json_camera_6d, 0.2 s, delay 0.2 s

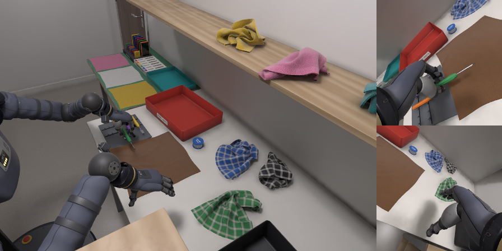R -117 214 751, -2 78 62, 87 -29 39, 96, tips 15 -12 123, 21 106 124, 4 106 125, -13 107 122, -28 104 102. L -277 38 1091, -2 78 62, -86 31 -41, 9, tips 15 -35 125, 24 -59 126, 7 -60 125, -10 -42 56, -22 -42 51. Base. Camera 1588, 1 -78 -62
{"right": {"position": [-0.117, 0.214, 0.751], "rotation": [-0.488, -0.547, 0.680, 0.873, -0.291, 0.392], "gripper": 0.096, "thumb": [0.015, -0.012, 0.123], "index": [0.021, 0.106, 0.124], "middle": [0.004, 0.106, 0.125], "ring": [-0.013, 0.107, 0.122], "little": [-0.028, 0.104, 0.102]}, "left": {"position": [-0.277, 0.038, 1.091], "rotation": [0.515, 0.540, -0.666, -0.857, 0.309, -0.413], "gripper": 0.009, "thumb": [0.015, -0.035, 0.125], "index": [0.024, -0.059, 0.126], "middle": [0.007, -0.060, 0.125], "ring": [-0.010, -0.042, 0.056], "little": [-0.022, -0.042, 0.051]}, "base": [0.000, 0.000, 0.000]}

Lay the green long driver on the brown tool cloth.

{"right": {"position": [-0.117, 0.214, 0.751], "rotation": [-0.488, -0.548, 0.679, 0.872, -0.291, 0.392], "gripper": 0.096, "thumb": [0.015, -0.012, 0.123], "index": [0.021, 0.106, 0.124], "middle": [0.004, 0.106, 0.125], "ring": [-0.013, 0.107, 0.122], "little": [-0.028, 0.104, 0.102]}, "left": {"position": [-0.218, 0.073, 1.062], "rotation": [0.503, 0.541, -0.674, -0.864, 0.304, -0.401], "gripper": 0.000, "thumb": [0.017, -0.052, 0.119], "index": [0.022, -0.049, 0.123], "middle": [0.006, -0.051, 0.122], "ring": [-0.011, -0.042, 0.056], "little": [-0.021, -0.041, 0.051]}, "base": [0.000, 0.000, 0.000]}
